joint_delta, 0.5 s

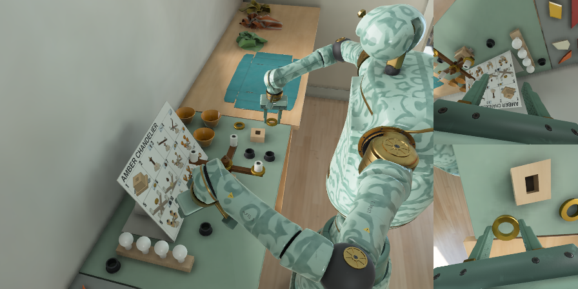R joints 41 68 -59 103 93 -88 140, 393 -391 53, 0 1 -100, 99 16 0, 47. L joints 102 79 -88 107 125 -83 8, 480 365 325, 35 -33 -88, 68 73 -1, 62. Torso joints 359. Base. Camera 247 920 1047, 22 -72 -66, -96 -27 -3

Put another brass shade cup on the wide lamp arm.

R646391473554610285625490
